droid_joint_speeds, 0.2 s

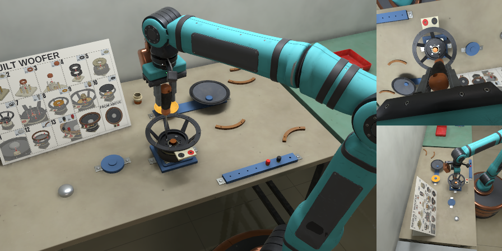R joints -39 -13 108 -1 85 24, 419 287 220, 0 -1 -100, -25 97 -1, 33. Camera -450 467 901, 72 -21 -66, -25 -97 3

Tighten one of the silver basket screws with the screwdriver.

[-0.01, -0.01, 0.01, -0.01, -0.02, -2.07, 0.79]
